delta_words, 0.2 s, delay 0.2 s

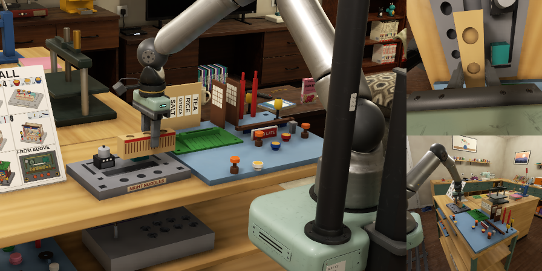R -114 606 1572, -2 100 -1, -56 0 83, 33. Base. Camera 701, 1 35 94, 100 -4 0

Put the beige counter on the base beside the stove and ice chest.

R left 39 down 23 near 20 ccw 1 close 10 B500500500
